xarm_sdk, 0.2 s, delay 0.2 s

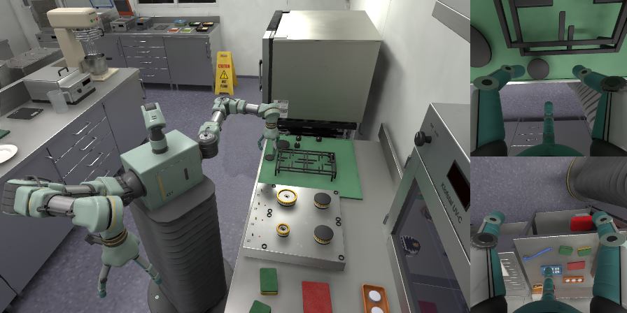R 416 -345 353, 0 0 -100, 0 100 0, 142, tips 0 -82 147, 71 41 147, -71 41 147. L 75 626 98, 0 0 -100, 89 -46 0, 86, tips 0 51 146, 44 -25 146, -44 -25 146. Base. Camera 969 -428 1080, -60 53 -60, 68 73 -5
right.set_servo_cartesian([415.8, -345.1, 352.7, 179.9, 0.0, 179.9])
right.set_gripper_position(850)
right.move_thumb(0.0, -81.8, 146.7)
right.move_index(70.7, 40.8, 146.7)
right.move_middle(-70.7, 40.8, 146.7)
left.set_servo_cartesian([74.9, 625.5, 97.7, -180.0, 0.1, 62.4])
left.set_gripper_position(513)
left.move_thumb(0.0, 51.0, 146.4)
left.move_index(43.9, -25.1, 146.2)
left.move_middle(-44.3, -25.4, 146.2)
base.move(0.0, 0.0, 0.0)

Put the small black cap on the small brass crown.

right.set_servo_cartesian([416.0, -345.1, 352.7, 179.9, 0.0, 179.9])
left.set_servo_cartesian([49.7, 639.3, 73.7, -179.7, -0.1, 62.5])
left.set_gripper_position(517)
left.move_thumb(0.0, 52.0, 146.4)
left.move_index(44.2, -25.3, 146.2)
left.move_middle(-44.5, -25.7, 146.2)
base.move(0.1, -0.1, 0.0)
